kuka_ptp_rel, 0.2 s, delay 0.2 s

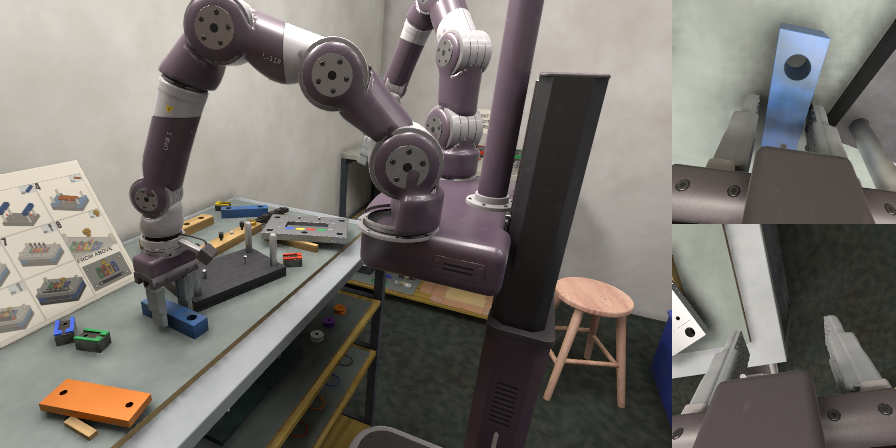R joints 42 0 26 120 30 24 -69, 337 -372 197, 29 1 -96, 1 -100 -1, 70. L joints 23 43 16 101 -1 21 -26, 420 340 35, 0 0 -100, -8 -100 0, 44. Torso joints 769. Base. Camera -111 785 462, 40 -84 -36, -90 -44 3

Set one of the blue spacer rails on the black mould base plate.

R: PTP_REL {A1 -0.03, A2 0.01, A3 -0.02, A4 0.01, A5 -0.02, A6 -0.01, A7 0.05}
L: PTP_REL {A1 0.26, A2 -0.09, A3 0.13, A4 0.17, A5 0.90, A6 -0.45, A7 -1.10}
L: GRIP(23.2)
